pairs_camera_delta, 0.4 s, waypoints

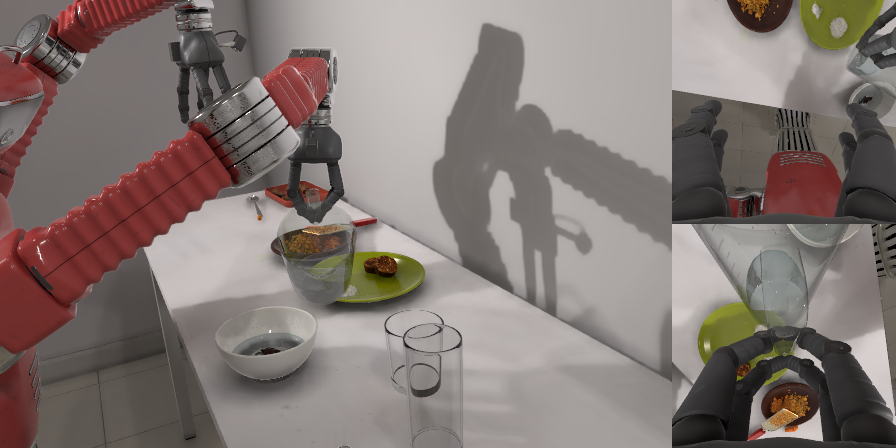R -36 -19 1032, 0 97 24, -100 1 -1, 0, tips 19 -6 144, 18 4 145, -18 6 145, -18 -3 145. L -228 -188 1076, 8 94 32, 54 23 -81, 126, tips 18 74 147, 18 -74 147, -18 -74 147, -18 74 147. Camera 483, -8 -94 -32

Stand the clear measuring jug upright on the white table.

R: position x=+83 y=+39 z=-20 rotation rx=-23.6 ry=-11.5 rz=-8.7 thumb thumb_x=-1 thumb_y=+25 thumb_z=-16 index index_x=+0 index_y=-38 index_z=-29 middle middle_x=+0 middle_y=-40 middle_z=-30 ring ring_x=+0 ring_y=+37 ring_z=-29 | L: position x=+0 y=+0 z=+0
